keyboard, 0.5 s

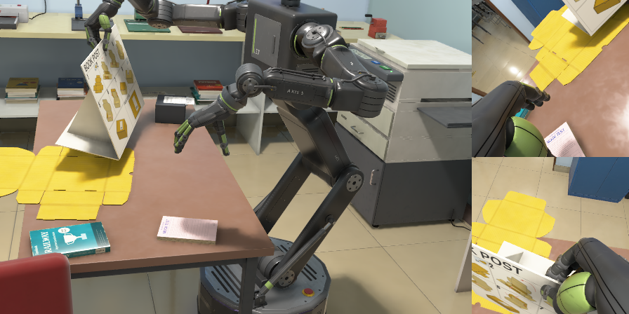R -376 429 1723, 31 87 -39, -94 33 -1, 0, tips 15 43 123, 19 55 125, 4 55 124, -12 55 121, -27 56 108. L -40 567 1316, 0 100 -1, 99 0 -13, 96, tips 15 12 123, 21 -106 124, 4 -106 125, -13 -107 122, -28 -104 102. Base. Camera 762, 3 40 91, 100 -8 0

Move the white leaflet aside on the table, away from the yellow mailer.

R> a67 r1 w70 e12
